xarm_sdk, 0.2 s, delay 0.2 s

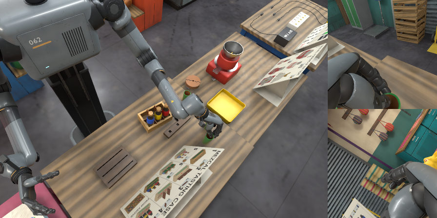R 460 -284 218, 60 79 14, 80 -60 0, 96, tips 17 -13 122, 29 106 123, 6 107 125, -18 107 121. L 643 375 126, 37 -16 -92, -40 -92 0, 0, tips 17 -42 123, 24 -55 124, 6 -53 124, -13 -41 59. Camera 748 -97 979, -35 38 -86, 63 78 8
right.set_servo_cartesian([459.7, -284.4, 217.5, 1.9, -82.1, -129.0])
right.set_gripper_position(850)
right.move_thumb(16.9, -12.7, 121.9)
right.move_index(29.1, 106.0, 123.5)
right.move_middle(5.6, 107.0, 124.6)
right.move_ring(-18.0, 106.8, 121.1)
left.set_servo_cartesian([643.3, 375.3, 126.2, -179.9, -23.5, -23.4])
left.set_gripper_position(0)
left.move_thumb(16.9, -41.5, 122.9)
left.move_index(24.2, -54.9, 124.4)
left.move_middle(5.6, -53.1, 124.1)
left.move_ring(-13.3, -40.6, 58.6)

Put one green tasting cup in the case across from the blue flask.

right.set_servo_cartesian([459.4, -284.1, 217.9, 2.0, -82.1, -129.1])
right.move_thumb(16.8, -12.7, 121.9)
right.move_index(29.1, 105.9, 123.5)
left.set_servo_cartesian([544.8, 389.4, 143.4, -179.8, -23.5, -22.7])
left.move_thumb(19.6, -58.9, 115.5)
left.move_index(23.2, -46.2, 120.4)
left.move_middle(5.6, -44.4, 119.4)
left.move_ring(-13.2, -41.3, 57.1)
